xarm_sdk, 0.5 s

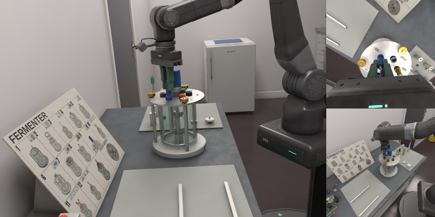R 532 -166 251, 0 0 -100, 18 -98 0, 17. Base. Camera 985 719 512, -41 -85 -32, -89 46 -8
arm.set_servo_cartesian([532.1, -166.2, 250.6, -179.8, -0.1, 10.6])
arm.set_gripper_position(130)
base.move(0.0, 0.0, 0.0)

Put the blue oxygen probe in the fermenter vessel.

arm.set_servo_cartesian([532.1, -165.5, 245.9, -179.8, -0.1, 10.5])
arm.set_gripper_position(246)
base.move(-0.1, 0.3, 0.0)
